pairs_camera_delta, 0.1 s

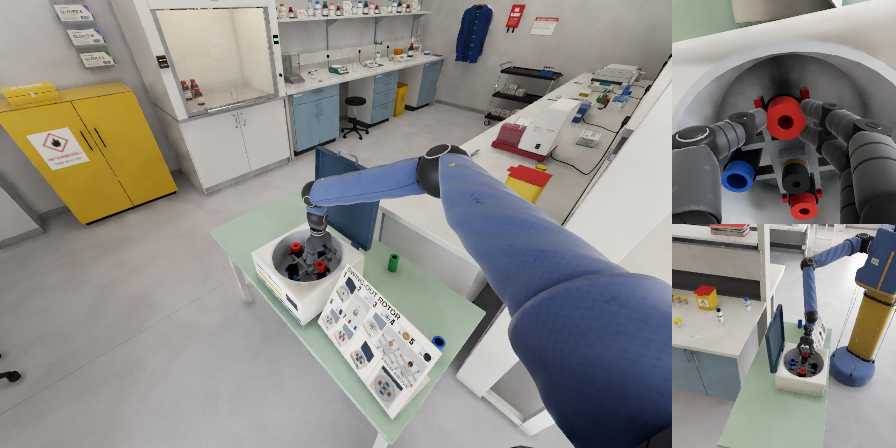R -66 169 1125, 0 76 65, -87 32 -37, 34, tips 0 -29 176, 15 26 178, -15 28 178. Base. Head -11 40. Camera 1024, 0 -76 -65

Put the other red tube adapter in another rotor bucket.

position x=+0 y=+6 z=+6 rotation rx=+0.3 ry=-0.1 rz=+0.1 grip=-15 thumb thumb_x=+0 thumb_y=+14 thumb_z=-4 index index_x=+0 index_y=-11 index_z=-3 middle middle_x=+0 middle_y=-11 middle_z=-3 | base forward=+0 left=+0 turn_left=+0.0 | head pan=+0.1 tilt=+0.0
